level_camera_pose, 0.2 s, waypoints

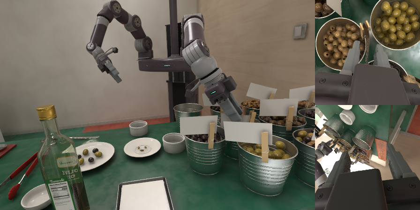R -222 106 920, 60 68 -42, -7 57 82, 72. L 229 199 500, 52 84 -12, -50 19 -85, 30. Camera 376, -2 29 96, 100 7 0
R444527480560568458493557582072 L557550375552584488450519415030

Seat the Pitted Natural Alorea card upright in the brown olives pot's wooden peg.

L557551375552584487450518415030
